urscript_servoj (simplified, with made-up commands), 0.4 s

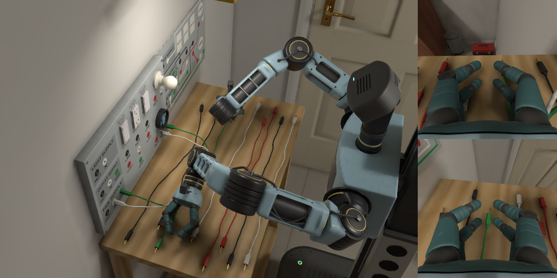R joints 117 19 -126 90 -97 111 51, 515 -260 63, 10 -83 -56, -99 -12 1, 19, tips 19 -18 131, 19 18 131, -19 18 131, -19 -18 131. L joints 117 16 -136 90 -94 109 56, 504 297 40, 2 89 -45, 100 -3 -1, 20, tips 19 18 131, 19 -18 131, -19 -18 131, -19 18 131. Torso joints 565. Base. Camera 174 963 1169, 23 -66 -71, -94 -33 0
right: servoj([2.0402, 0.3269, -2.1978, 1.5744, -1.6913, 1.9366, 0.8915])
right: rq_move(211)
right: set_thumb([0.019, -0.018, 0.131])
right: set_index([0.019, 0.018, 0.131])
right: set_middle([-0.019, 0.018, 0.131])
right: set_ring([-0.019, -0.018, 0.131])
left: servoj([2.0440, 0.2846, -2.3783, 1.5696, -1.6485, 1.9046, 0.9814])
left: rq_move(209)
left: set_thumb([0.019, 0.018, 0.131])
left: set_index([0.019, -0.018, 0.131])
left: set_middle([-0.019, -0.018, 0.131])
left: set_ring([-0.019, 0.018, 0.131])
set_torso([0.565])
set_base([0.000, 0.000, 0.0000])

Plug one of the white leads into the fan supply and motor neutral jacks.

right: servoj([2.0196, 0.3226, -2.2002, 1.5587, -1.6919, 1.9285, 0.9128])
right: set_middle([-0.019, 0.017, 0.131])
right: set_ring([-0.019, -0.017, 0.131])
left: servoj([1.9851, 0.2222, -2.3809, 1.3766, -1.6870, 1.8677, 0.8647])
left: rq_move(210)
set_base([0.000, 0.000, -0.0002])
